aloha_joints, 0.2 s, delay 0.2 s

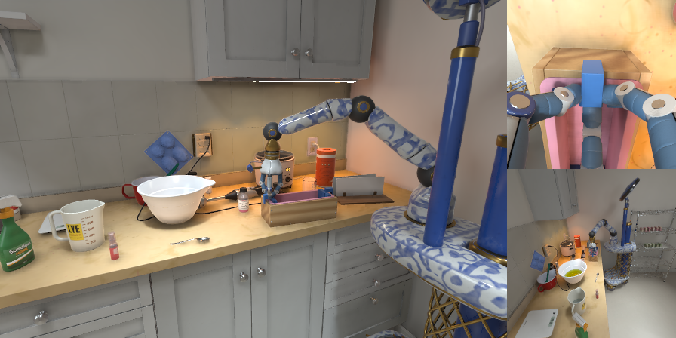R joints -44 44 18 68 -13 68 96, 399 468 115, 1 3 -100, 82 -57 -1, 10, tips 0 -16 145, 13 9 146, -6 4 145. Torso joints 581. Base. Camera -538 938 497, 89 -38 -25, -39 -92 -1
[-0.764, 0.774, 0.315, 1.195, -0.229, 1.179, 1.680, 0.07, 0.000, -0.016, 0.145, 0.013, 0.009, 0.146, -0.006, 0.004, 0.145, 0.581, 0.000, 0.000, 0.000]

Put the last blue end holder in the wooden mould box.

[-0.764, 0.774, 0.315, 1.196, -0.229, 1.178, 1.680, 0.09, 0.000, -0.017, 0.145, 0.014, 0.010, 0.146, -0.007, 0.005, 0.146, 0.581, 0.000, 0.000, 0.000]
